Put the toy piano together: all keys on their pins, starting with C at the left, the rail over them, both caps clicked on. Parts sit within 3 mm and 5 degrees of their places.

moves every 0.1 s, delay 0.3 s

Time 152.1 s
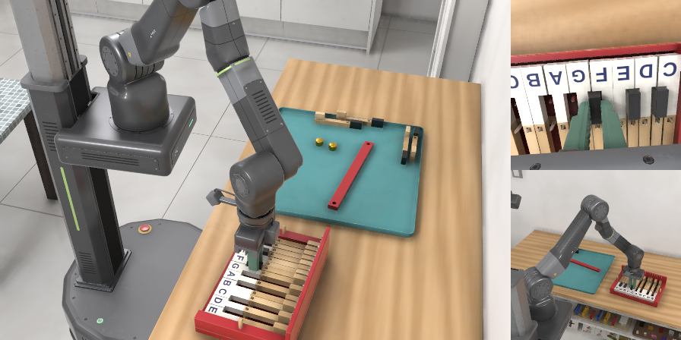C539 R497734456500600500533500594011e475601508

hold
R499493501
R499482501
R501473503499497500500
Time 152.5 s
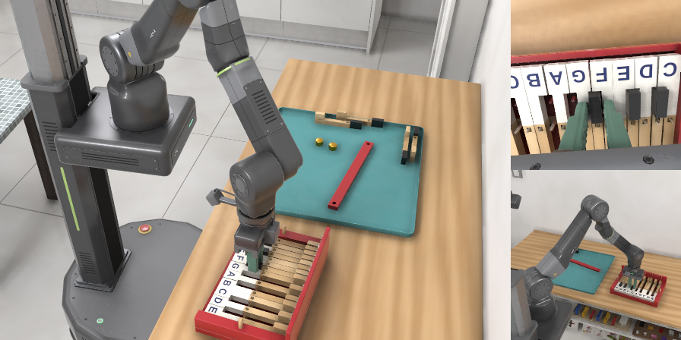C539 R497734456500600500533500594017e475601508

R503470507500491500500
R509473516500483500500
R517477529500476500500
R523483540500473500500
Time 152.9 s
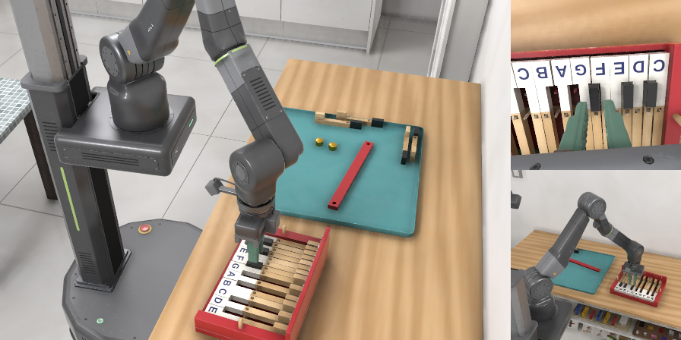C539 R497724457500600500527500596017e472595513

R526491545500471500500
R528497547500470500500
R528499548501470500500
R528498547501470500500
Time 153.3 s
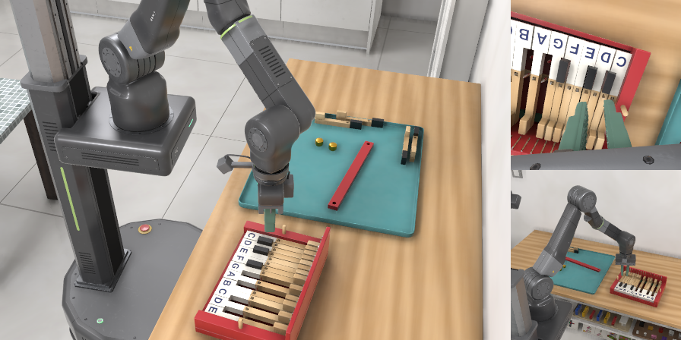C539 R507716473500600499487501599017e474588525

R528499547500470499500
R528500548500470499500
R527499548501470500500
R528499547501470500500
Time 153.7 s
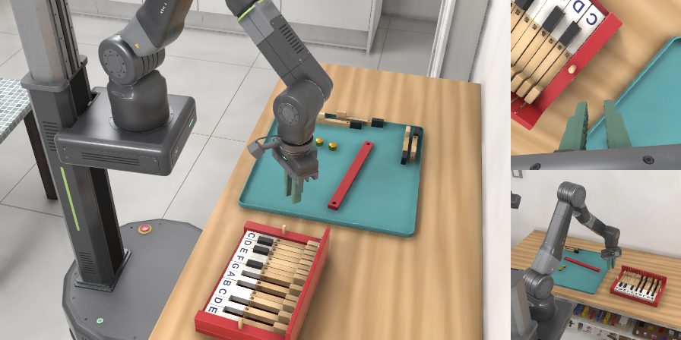C539 R522716496500600499439501579017e479586537

R528499546500470499500
R528499547500470499500
R528499547501470500500
R527500547501470500500
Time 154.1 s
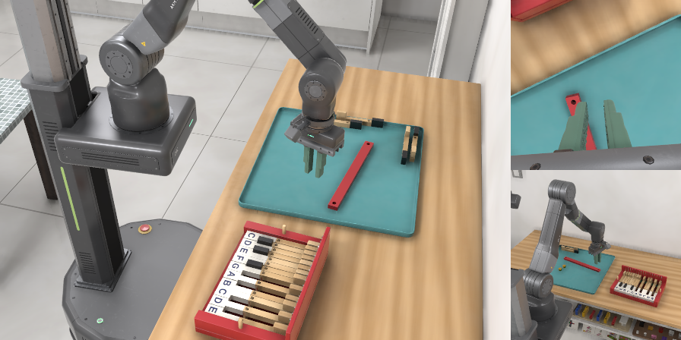C539 R533716514500600499413500549017e485586549

R527500547500470500500
R528501547500470500500
R528504546501470500500
R527508545501470500500
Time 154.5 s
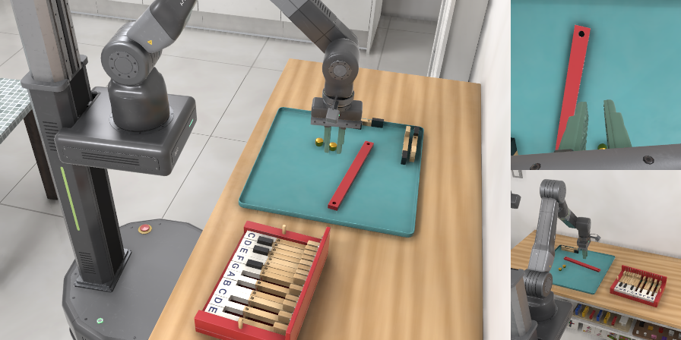C539 R545716535500600500400500504017e490588560

R527511545501470499500
R526514545500470499500
R526515544500470499500
R526515544501470500500
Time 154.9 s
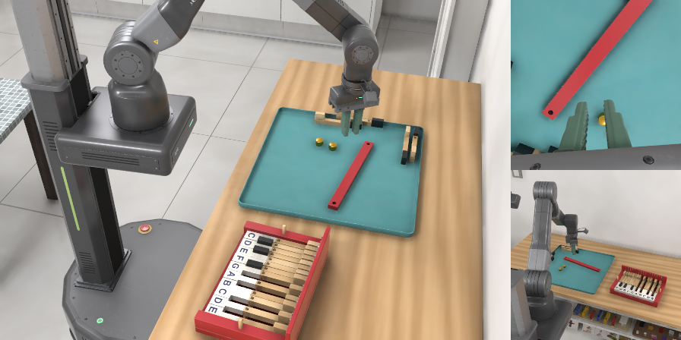C539 R558720556500600500409500458017e497593571

R526515544501470500500
R526513543500471499500
R525509542500472499500
R522506536501476500500
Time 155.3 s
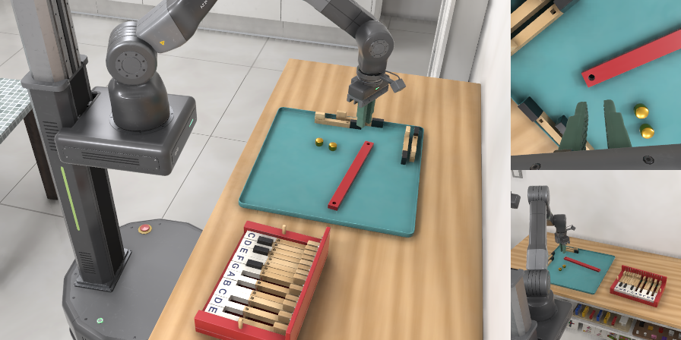C539 R570727575500600500438500422017e505603582

R516503526501483500500
R509500515500490499500
R502499506500496499500
hold
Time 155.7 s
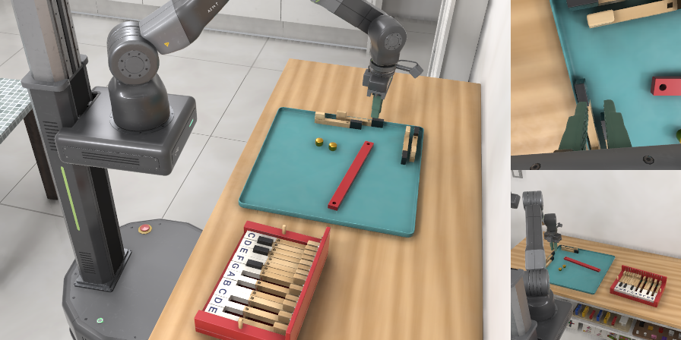C539 R580730591499600500469500405017e510611591

hold
hold
hold
hold
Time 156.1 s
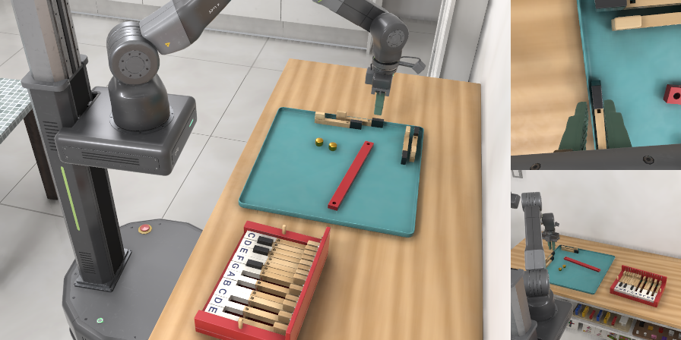C539 R581731593500600500473500404017e510612592

hold
R499499498
hold
R499499498
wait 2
R499509499500499500503
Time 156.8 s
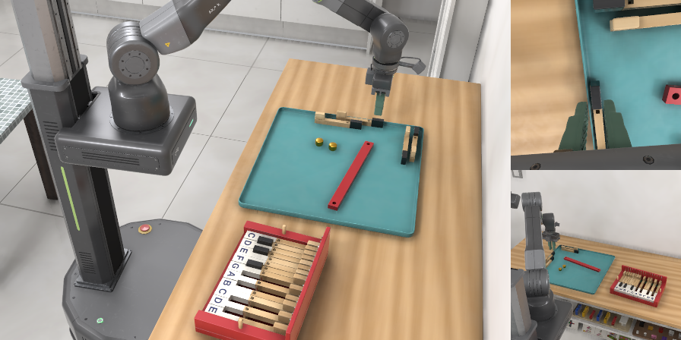C539 R581730592500600500473500404017e510612591

R499518499
R500518499
R499513499
R499506500
R499501500
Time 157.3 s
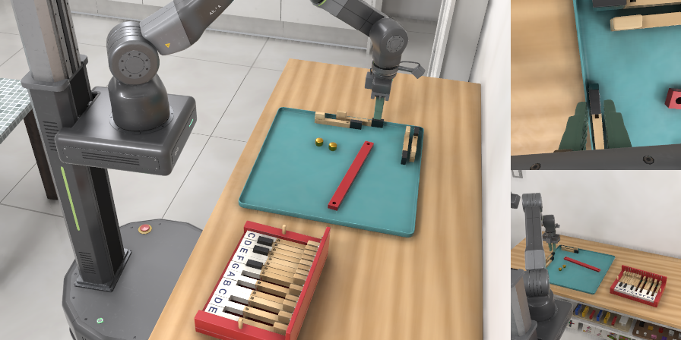C539 R581736592500600500474500404017e512615592

hold
hold
hold
hold
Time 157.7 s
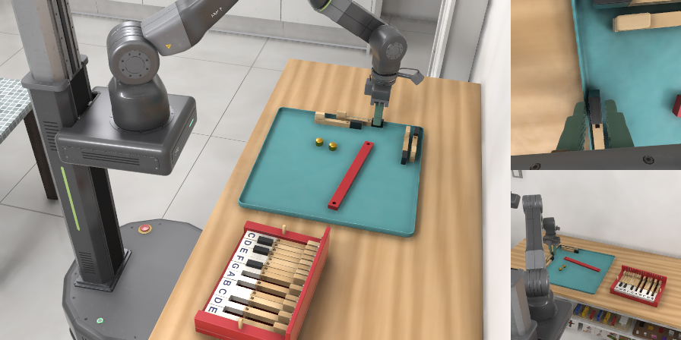C539 R581738592500600500474500404020e513616592

R499499499500500500480
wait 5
R499493500
R499482500
R499472499500502500500
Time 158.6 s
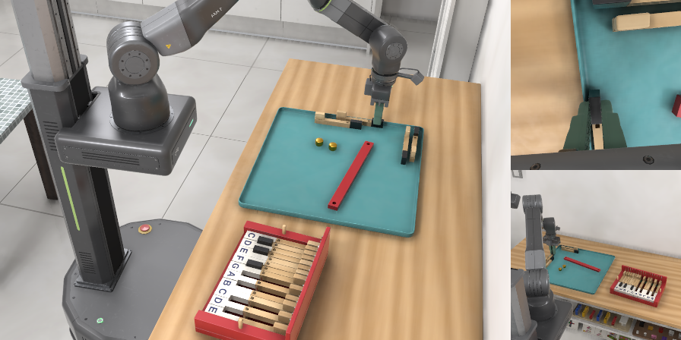C539 R581738592500600500474500404011e513617592

R498466498500505500500
R495463493500511500500
R490463484500519500500
R483468473501525500500
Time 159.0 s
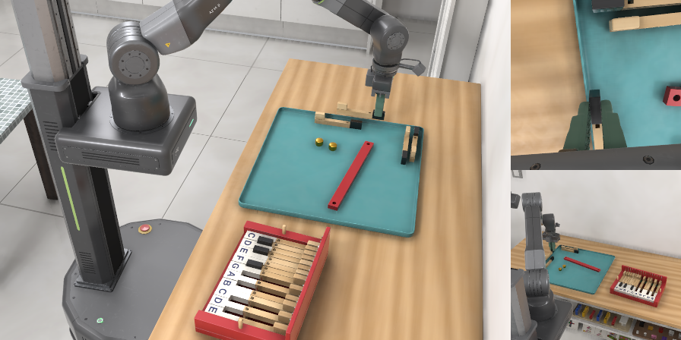C539 R581728592500600500470500405011e509610591

R477477463501527500500
R473486456500528501500
R471494453500529501500
R471498453500529500500
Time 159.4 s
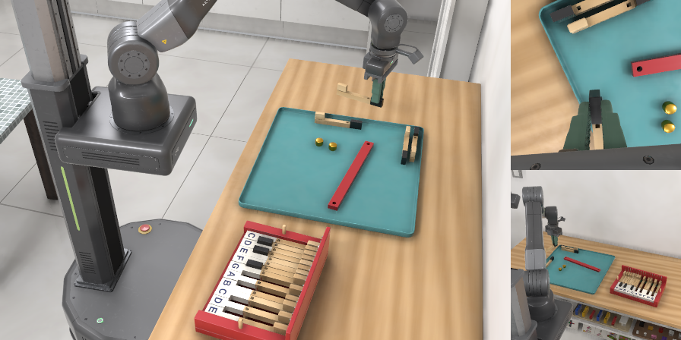C539 R574714581501600501439501421011e501599584

R471499453499529500500
R471499453499529500500
R471499453500528500500
R470499453500528500500
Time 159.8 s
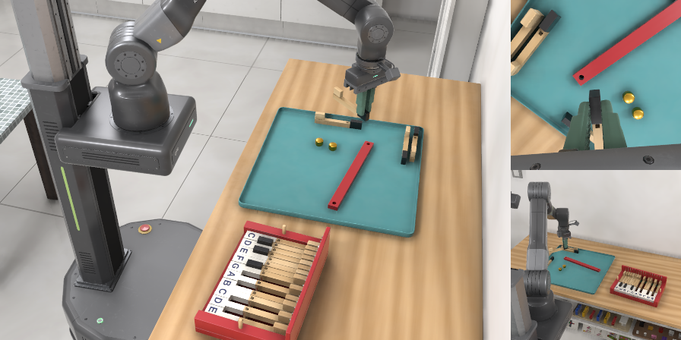C539 R562713561500600500411500455011e495591573

R470499454500529501500
R471500454499529501500
R471500453499528500500
R471499454500528500500
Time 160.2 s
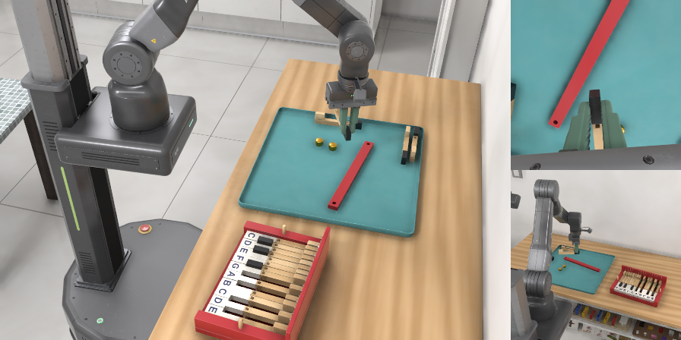C539 R549713540500600501400500498011e489587562

R471499454500529500500
R471499454499529500500
R471499454499528500500
R472499454500528500500
